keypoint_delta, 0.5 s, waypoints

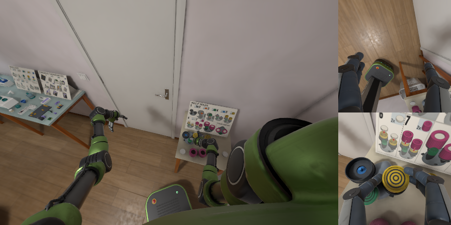R 245 942 469, 3 69 72, 98 -15 10, 48, tips 0 -34 145, 12 28 146, -12 36 147. L -419 802 507, -1 100 4, 63 -3 78, 126, tips 0 75 145, 12 -74 147, -12 -74 147. Base. Camera 1833, 0 79 62, 100 0 0

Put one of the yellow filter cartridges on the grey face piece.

R510475500482502498518498502t500491500i500513500m500507500 L500500500 B500501501
